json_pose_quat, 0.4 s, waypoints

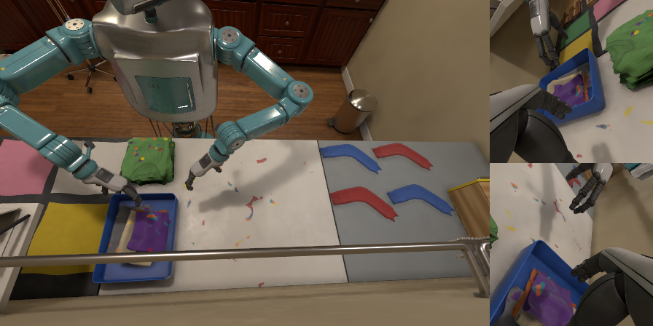R 540 -121 165, 26 -6 -96, 27 96 1, 96, tips 15 -12 123, 21 104 125, 4 106 126. L 475 151 167, 6 5 -100, -48 88 1, 96, tips 15 12 123, 21 -104 125, 4 -106 125. Base. Camera 785 217 905, -44 10 -89, 5 99 9
{"right": {"position": [0.540, -0.121, 0.165], "rotation": [0.137, 0.136, 0.981, -0.013], "gripper": 0.096, "thumb": [0.015, -0.012, 0.123], "index": [0.021, 0.104, 0.125], "middle": [0.004, 0.106, 0.126]}, "left": {"position": [0.475, 0.151, 0.167], "rotation": [0.036, -0.248, 0.968, 0.014], "gripper": 0.096, "thumb": [0.015, 0.012, 0.123], "index": [0.021, -0.104, 0.125], "middle": [0.004, -0.106, 0.125]}, "base": [0.000, 0.000, 0.000]}

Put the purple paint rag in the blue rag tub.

{"right": {"position": [0.534, -0.124, 0.167], "rotation": [0.131, 0.145, 0.981, -0.018], "index": [0.021, 0.106, 0.124]}, "left": {"position": [0.473, 0.176, 0.168], "rotation": [0.034, -0.270, 0.962, 0.010], "index": [0.021, -0.106, 0.124]}}
